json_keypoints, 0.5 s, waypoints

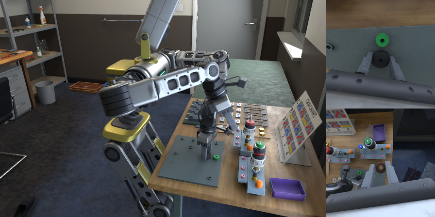R 447 -252 280, 45 12 -88, 26 -96 0, 25. L 342 -80 22, 0 0 -100, -23 -97 0, 40. Base. Camera 472 -1044 703, -29 86 -43, 95 32 -2
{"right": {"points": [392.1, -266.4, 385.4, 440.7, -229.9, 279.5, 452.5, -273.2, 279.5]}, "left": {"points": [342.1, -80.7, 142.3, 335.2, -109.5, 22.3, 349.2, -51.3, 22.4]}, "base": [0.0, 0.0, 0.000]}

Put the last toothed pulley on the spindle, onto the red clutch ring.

{"right": {"points": [392.4, -267.4, 385.7, 442.4, -235.8, 280.0, 451.4, -267.6, 279.9]}, "left": {"points": [353.1, -72.1, 196.5, 347.9, -96.7, 76.6, 359.7, -48.2, 76.5]}, "base": [-0.4, 0.0, 0.000]}
